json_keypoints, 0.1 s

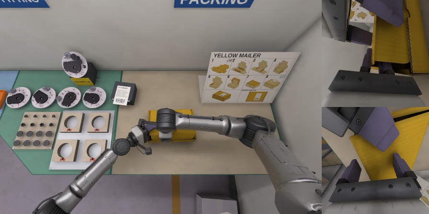R 363 -60 129, 0 0 -100, 98 -18 0, 82. L 395 -8 113, 40 -88 -25, -34 11 -93, 20. Base. Head -11 69. Camera 215 -11 834, 36 -7 -93, -20 -98 0
{"right": {"points": [362.5, -59.7, 248.9, 312.3, -50.3, 128.9, 412.9, -69.3, 128.9]}, "left": {"points": [347.2, 97.8, 142.8, 387.9, -6.2, 94.6, 401.7, -10.5, 132.0]}, "base": [0.0, 0.0, 0.000], "head": [-0.199, 1.198]}

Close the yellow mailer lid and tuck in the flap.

{"right": {"points": [361.8, -59.5, 246.9, 311.5, -50.8, 126.8, 412.2, -68.6, 126.9]}, "left": {"points": [344.7, 101.8, 140.8, 385.6, -2.2, 92.8, 399.2, -6.4, 129.7]}, "base": [0.0, 0.1, 0.000], "head": [-0.202, 1.197]}
